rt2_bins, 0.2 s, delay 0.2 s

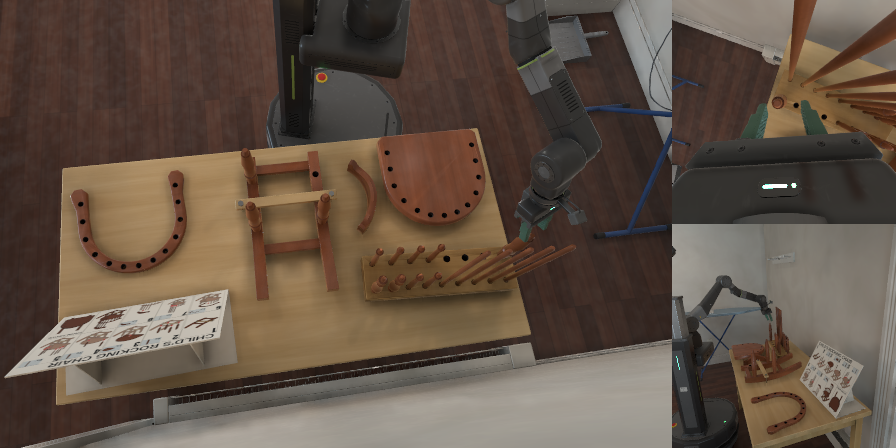R 495 -596 269, 23 -29 -93, -77 -63 1, 48. Base. Camera 6 -995 1303, 3 32 -95, 99 13 7

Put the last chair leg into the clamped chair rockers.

0 128 128 127 128 128 128 145 128 128 128
